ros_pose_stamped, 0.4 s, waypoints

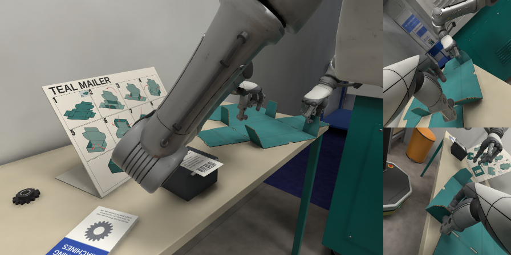R 447 -297 47, 9 1 -100, -2 100 1, 0, tips 19 43 121, 20 58 122, 7 49 68, -11 47 60. L 460 -10 122, 14 -31 -94, -15 93 -33, 28, tips 15 -20 122, 16 -81 124, 7 -47 80, -11 -43 71. Base. Camera -145 513 372, 84 -41 -36, -44 -90 -1
right_pose: {position: {x: 0.4468, y: -0.2968, z: 0.0474}, orientation: {x: -0.009, y: 0.999, z: 0.006, w: 0.046}}
right_gripper: {position: 0.0000}
right_thumb: {thumb_x: 0.0185, thumb_y: 0.0431, thumb_z: 0.1212}
right_index: {index_x: 0.0198, index_y: 0.0576, index_z: 0.1216}
right_middle: {middle_x: 0.0074, middle_y: 0.0486, middle_z: 0.0678}
right_ring: {ring_x: -0.0107, ring_y: 0.0468, ring_z: 0.0601}
left_pose: {position: {x: 0.4605, y: -0.0102, z: 0.1220}, orientation: {x: -0.089, y: 0.981, z: -0.163, w: 0.058}}
left_gripper: {position: 0.0277}
left_thumb: {thumb_x: 0.0147, thumb_y: -0.0202, thumb_z: 0.1220}
left_index: {index_x: 0.0164, index_y: -0.0811, index_z: 0.1238}
left_middle: {middle_x: 0.0068, middle_y: -0.0470, middle_z: 0.0804}
left_ring: {ring_x: -0.0107, ring_y: -0.0434, ring_z: 0.0711}
base: {forward: 0.0000, left: 0.0000, turn_left: 0.000}

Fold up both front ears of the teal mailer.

right_pose: {position: {x: 0.4476, y: -0.3015, z: 0.0445}, orientation: {x: -0.035, y: 0.998, z: 0.003, w: 0.043}}
right_thumb: {thumb_x: 0.0197, thumb_y: 0.0597, thumb_z: 0.1138}
right_index: {index_x: 0.0226, index_y: 0.0430, index_z: 0.1133}
right_middle: {middle_x: 0.0074, middle_y: 0.0486, middle_z: 0.0679}
left_pose: {position: {x: 0.4609, y: -0.0105, z: 0.1219}, orientation: {x: -0.088, y: 0.981, z: -0.163, w: 0.058}}
left_thumb: {thumb_x: 0.0145, thumb_y: -0.0201, thumb_z: 0.1220}
left_index: {index_x: 0.0163, index_y: -0.0812, index_z: 0.1237}
left_ring: {ring_x: -0.0107, ring_y: -0.0434, ring_z: 0.0718}
